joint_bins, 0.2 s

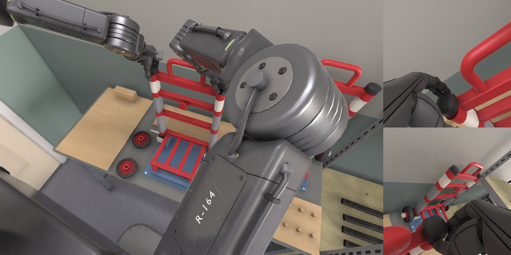R joints 126 10 -130 86 96 -81 116, 579 -102 455, 0 0 -100, 62 -79 0, 7, tips 17 29 103, 15 56 105, 4 41 100, -9 36 47, -18 35 43. L joints 129 29 -127 106 80 -66 96, 556 131 454, 0 0 -100, -94 -34 0, 55, tips 13 -9 105, 21 -76 105, 5 -78 105, -8 -33 56, -18 -33 50. Torso joints 822. Base. Camera 162 -223 890, 50 27 -83, 47 -88 0

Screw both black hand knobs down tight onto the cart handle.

129 129 128 130 127 130 126 32 128 127 128 128 129 128 128 129 128 128 128 128 128 128 128 128 128 128 128 128 128 128 165 128 127 127 128 128 128 128 127 128 128 128 128 128 128 128 128 128 128 128
